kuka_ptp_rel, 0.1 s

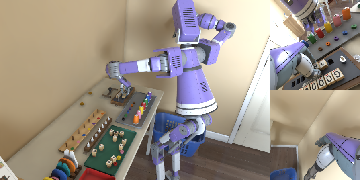R joints 23 114 18 111 102 -64 29, 452 -355 441, 0 0 -100, 100 0 0, 96, tips 15 -12 123, 21 106 124, 4 106 125, -13 107 122. L joints 91 46 -94 80 -67 83 63, 411 216 51, 0 0 -100, 81 58 0, 9, tips 15 -29 124, 16 -60 125, 7 -45 63, -10 -42 56. Torso joints 461. Base. Camera -760 1061 893, 68 -55 -48, -59 -80 8

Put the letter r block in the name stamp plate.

L: PTP_REL {A1 -0.20, A2 -0.17, A3 -0.03, A4 -0.31, A5 -0.07, A6 -0.13, A7 -0.20}
L: GRIP(0.0)
